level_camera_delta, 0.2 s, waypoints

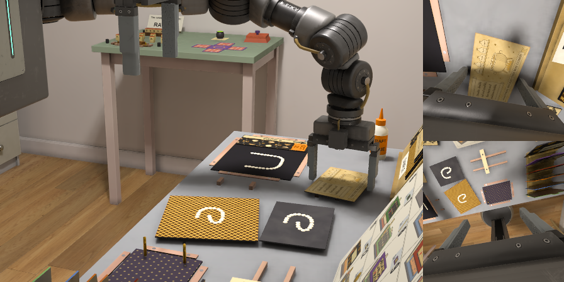R -79 159 802, 0 100 0, -34 0 -94, 110. L 261 472 1135, 2 100 1, 87 -2 -49, 110. Base. Camera 493, 0 33 95, 100 0 0

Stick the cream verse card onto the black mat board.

R500500500 L500500500500500500500 B500500500
